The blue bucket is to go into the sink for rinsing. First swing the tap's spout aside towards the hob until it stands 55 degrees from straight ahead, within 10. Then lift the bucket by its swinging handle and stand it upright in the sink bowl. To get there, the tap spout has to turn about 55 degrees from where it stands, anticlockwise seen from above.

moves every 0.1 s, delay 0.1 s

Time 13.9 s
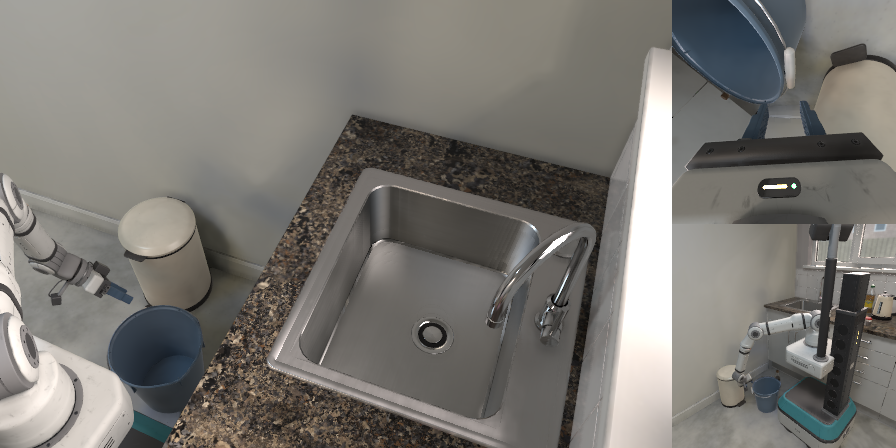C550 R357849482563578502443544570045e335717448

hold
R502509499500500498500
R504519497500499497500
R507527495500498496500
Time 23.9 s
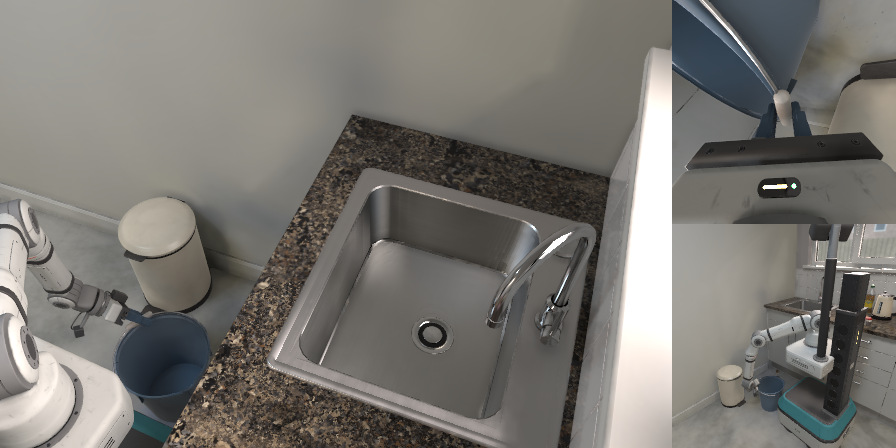C550 R369864472568573510443543570021e339730446

R498499502515500513500
R500491499515500513500
R501484497514500512500
R503480496513500511500
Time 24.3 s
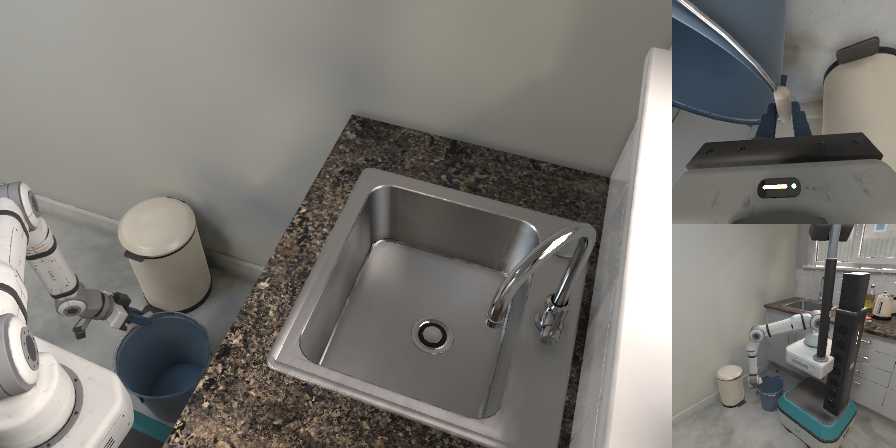C550 R369860472553580527437516576021e341720450

R505478494510501509500
R507477491506501506500
R509477489503500503500
R511480487
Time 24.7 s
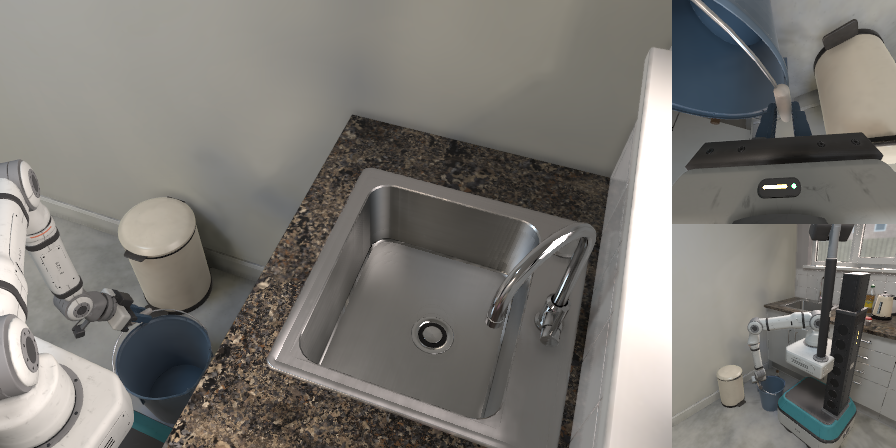C550 R371852470545582535436502577021e344712452

R511483486501500500479
R509487488502500500500
R507491492502500501500
R504496496
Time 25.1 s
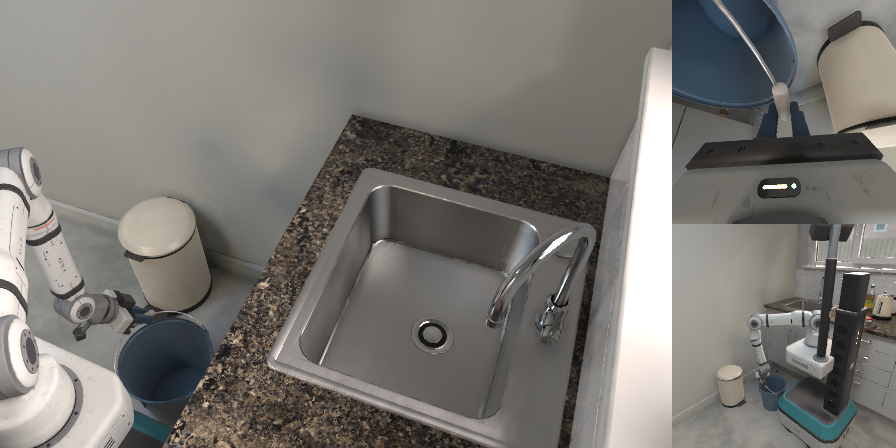C550 R376845464544582538436498577017e348705454

hold
hold
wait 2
R503494497503500502500
R506488494508500506500
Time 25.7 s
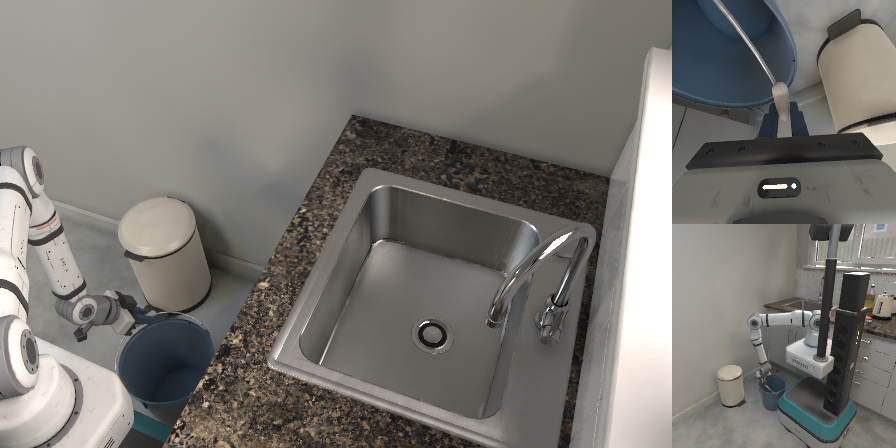C550 R376845464543581539436497577016e349705454

R509485491511500509500
R510483489513501511500
R511483488514501512500
R511484488514500512500
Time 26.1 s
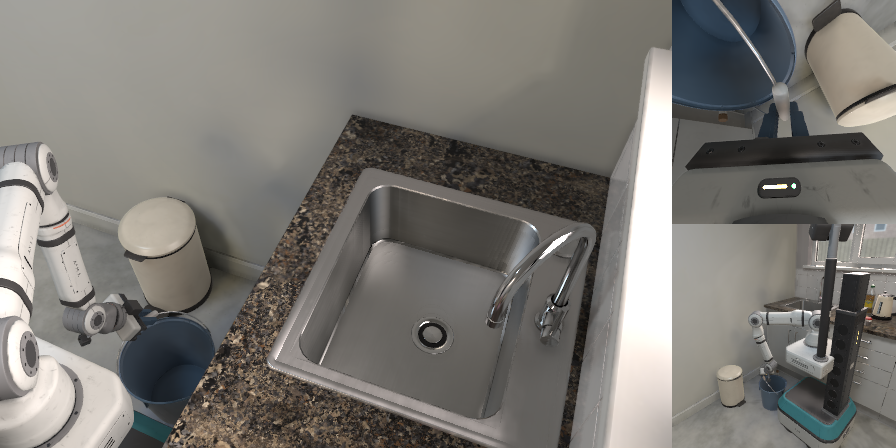C550 R380838460531578554439473574016e360704457

R512485488514500511500
R512485488514500511500
R512485489514500511500
R511486491513500510500
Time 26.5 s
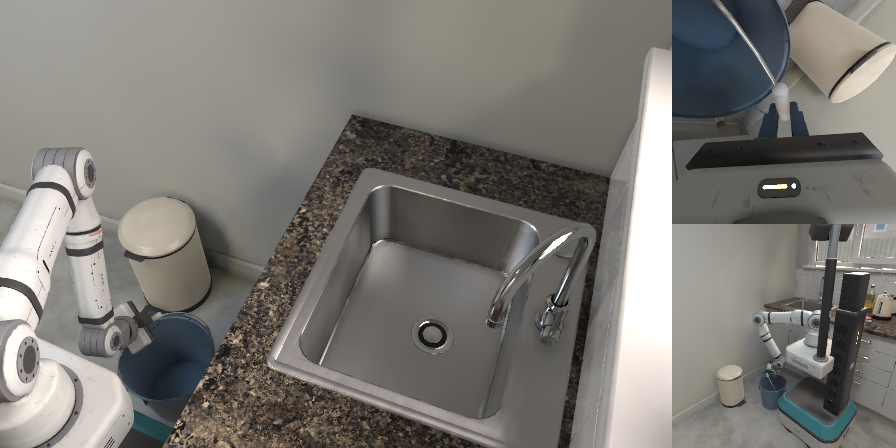C550 R384833456519570569445450566016e373708457

R507491495508500506500
hold
R501498500500500500500
R500499500
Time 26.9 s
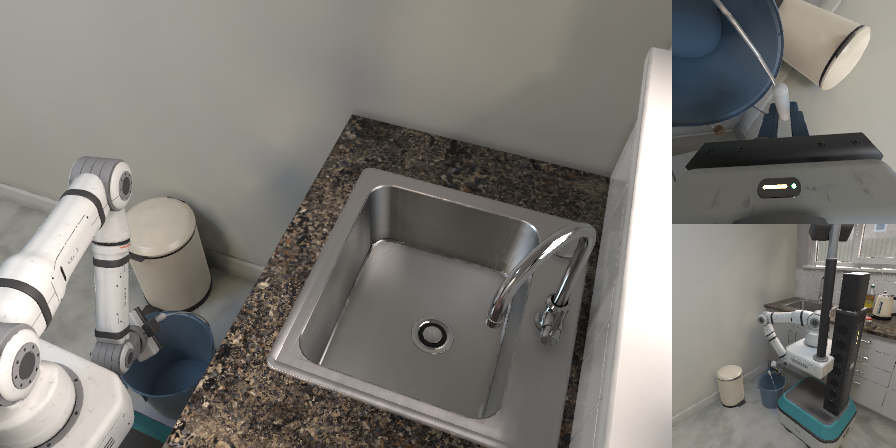C550 R387829453512563577450437559016e387713456

R500498500
R500491500
R501482500
R502476504500502500500
